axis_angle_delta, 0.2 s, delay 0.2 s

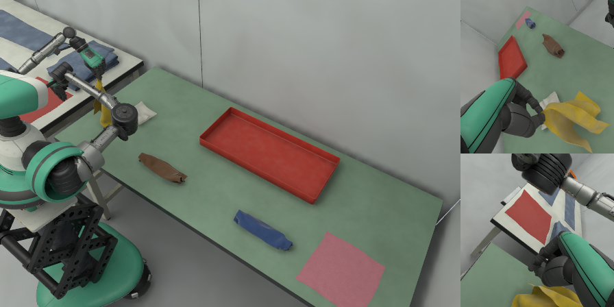R 346 240 252, 13 1 -99, 1 100 1, 0, tips 9 49 121, 21 45 124, 6 44 68, -10 42 60, -22 40 55. L 542 239 251, 12 -1 -99, 2 100 0, 0, tips 16 -41 122, 17 -55 124, 7 -45 63, -10 -43 56, -22 -42 51. Base. Camera -218 -1026 1274, 55 36 -76, 58 -82 3

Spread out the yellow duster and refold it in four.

right thumb: 0.3 -0.2 0.1; index: 0.1 0.3 0.1; middle: 0.0 0.0 0.0; ring: 0.0 0.0 -0.1; little: 0.0 0.0 0.0
left position: 0.0 0.0 0.0; thumb: 0.4 -3.2 -1.7; index: 0.6 3.2 -1.9; middle: 0.0 0.0 0.0; ring: 0.0 0.0 0.0; little: 0.0 0.0 0.0
base: 0.0 0.0 0.0
